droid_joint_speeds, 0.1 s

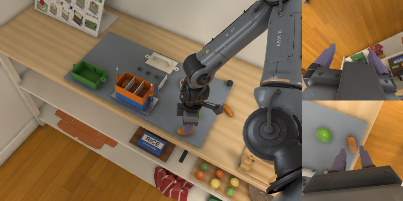R joints 54 131 -108 134 -41 -10 105, 59 -517 926, 0 0 -100, 35 94 0, 38. L joints 20 -6 -56 93 37 -113 21, 385 -75 892, 0 0 -100, 0 -100 0, 94. Torso joints 476. Base. Camera 360 -93 1794, -20 -53 -82, -95 32 2

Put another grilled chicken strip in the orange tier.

[0.00, 0.00, 0.00, 0.00, 0.00, 0.00, 0.00, 0.59, 0.00, 0.00, 0.00, 0.00, 0.00, 0.00, 0.00, 0.00, 0.000, 0.000, 0.000, 0.00]
